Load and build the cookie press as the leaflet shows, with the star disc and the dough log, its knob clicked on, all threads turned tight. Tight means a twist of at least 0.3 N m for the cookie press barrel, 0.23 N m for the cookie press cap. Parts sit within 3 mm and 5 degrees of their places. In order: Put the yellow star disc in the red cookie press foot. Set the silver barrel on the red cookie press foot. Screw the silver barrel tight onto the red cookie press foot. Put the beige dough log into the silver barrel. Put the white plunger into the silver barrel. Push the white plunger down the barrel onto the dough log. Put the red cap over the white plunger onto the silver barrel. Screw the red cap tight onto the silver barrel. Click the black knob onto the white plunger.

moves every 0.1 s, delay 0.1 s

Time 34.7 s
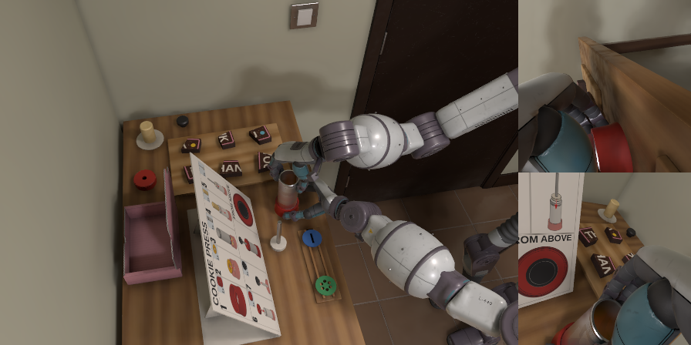C552 R518754440500600497423502564051t522521653i530594655m506592654e622755482 L520780439414550506493500400063t520484653i530401655m505401655e632721324

R500500499501477500500t499498500i500503500m500503500
R499499499501463500500t499495500i500507500m500507500
R499499498500453500500t500492500i500508500m500509500e506500544
R500500498499448500500t500495500i500505500
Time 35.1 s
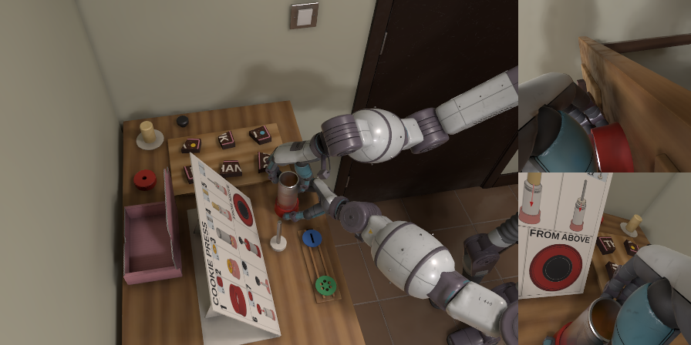C552 R518755439501600499408502538057t521518653i530597655m506595655e623756490 L520780439414550506493500400063t522484653i529401655m505401655e632722324

R501500498499447500500i500501500
R502499498498447500500
R502498498498447500500t500501500
R502499498498447500500
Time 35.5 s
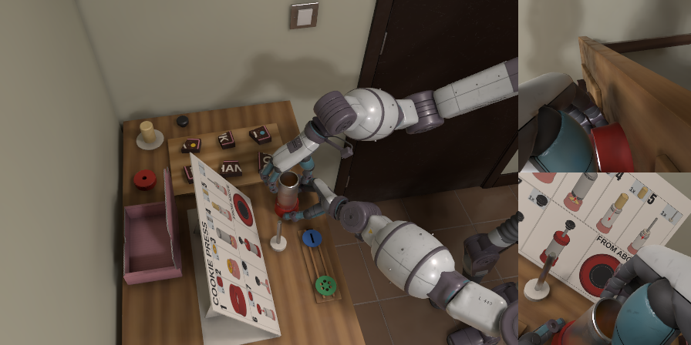C552 R518755439503600501406503467068t521513653i530602655m506602654e623752507 L520780439414550506493500400063t522484653i529401655m505401655e632722324

R501499499498447500500
R501499499498448500500
R501499499499448499500e475473492
R502500499499447499500
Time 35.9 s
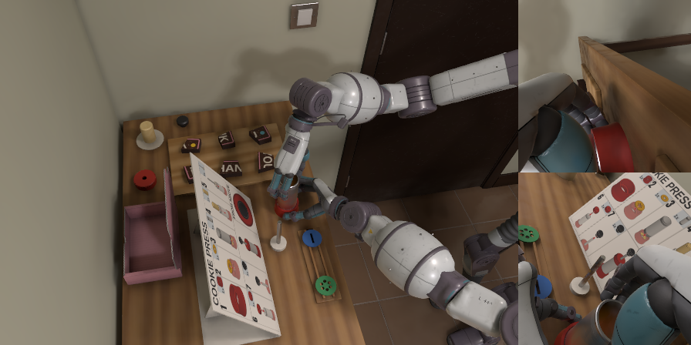C552 R519755439502600502453503412067t521514653i530602655m506602654e617743513 L520780439414550506493500400063t522484653i529401655m505401655e632722324

R502499499499449499500t500502500i500498500m500498500
R501498500499457500500t500505500i500495500m500495500 Lt500473496m500511498
R501498499500467500500i500495500m500495500
R501499499500481499500t500504500i500495500m500495500
